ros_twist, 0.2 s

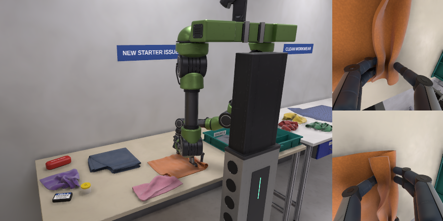R 504 -60 30, 0 -44 -90, 0 -90 44, 24, tips 0 -21 145, 12 20 146, -12 20 146. L 335 -53 31, 0 -42 -91, 0 -91 42, 24, tips 0 22 146, 12 -20 147, -12 -20 147. Base. Camera -803 878 815, 83 -49 -28, -51 -86 0

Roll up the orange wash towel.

right_twist: {linear: {x: 0.002, y: 0.043, z: 0.007}, angular: {x: 0.30, y: 0.00, z: 0.00}}
right_gripper: {position: 0.032}
right_thumb: {thumb_x: 0.000, thumb_y: 0.000, thumb_z: 0.000}
right_index: {index_x: 0.000, index_y: 0.000, index_z: 0.000}
right_middle: {middle_x: 0.000, middle_y: 0.000, middle_z: 0.000}
left_twist: {linear: {x: -0.001, y: 0.039, z: 0.007}, angular: {x: 0.28, y: 0.02, z: 0.00}}
left_gripper: {position: 0.032}
left_thumb: {thumb_x: 0.000, thumb_y: 0.000, thumb_z: 0.000}
left_index: {index_x: 0.000, index_y: 0.000, index_z: 0.000}
left_middle: {middle_x: 0.000, middle_y: 0.000, middle_z: 0.000}
cmd_vel: {linear: {x: 0.000, y: 0.000}, angular: {z: 0.00}}
